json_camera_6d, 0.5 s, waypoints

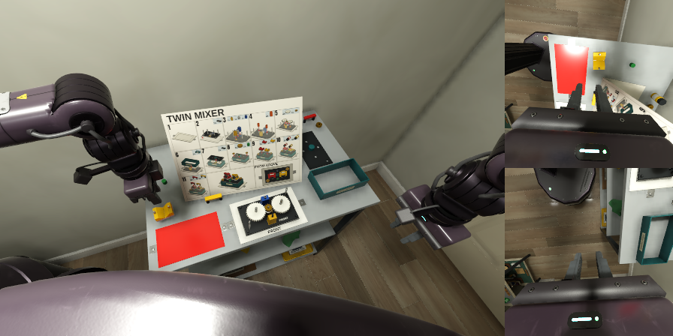R 345 147 501, 0 56 83, -31 -79 53, 26. L -248 68 555, 0 56 83, -32 -78 53, 24. Base. Head 9 56. Camera 688, 0 -56 -83
{"right": {"position": [0.345, 0.147, 0.501], "rotation": [-0.950, 0.260, -0.174, -0.313, -0.786, 0.533], "gripper": 0.026}, "left": {"position": [-0.248, 0.068, 0.555], "rotation": [-0.948, 0.262, -0.180, -0.318, -0.784, 0.534], "gripper": 0.024}, "base": [0.000, 0.000, 0.000], "head": [0.160, 0.969]}

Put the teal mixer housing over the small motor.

{"right": {"position": [0.344, 0.146, 0.500], "rotation": [-0.948, 0.262, -0.179, -0.317, -0.786, 0.531], "gripper": 0.026}, "left": {"position": [-0.249, 0.068, 0.556], "rotation": [-0.948, 0.262, -0.180, -0.318, -0.784, 0.534], "gripper": 0.024}, "base": [0.007, -0.025, 0.082], "head": [0.157, 0.969]}
